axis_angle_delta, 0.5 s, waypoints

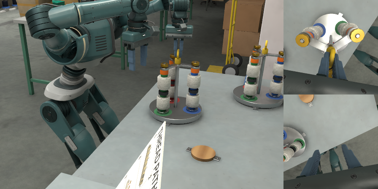R 388 -283 331, 0 0 -100, -28 -96 0, 53. L 449 38 285, 0 0 -100, -98 -19 0, 9. Base. Camera 773 -1268 698, -32 85 -41, 94 35 0

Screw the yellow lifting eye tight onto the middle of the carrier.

right position: 0.0 0.0 0.0
left position: -0.1 0.0 0.0; rotation: 0.01 0.00 -1.00 59.9; gripper: 0.0
base: 0.0 0.0 0.0
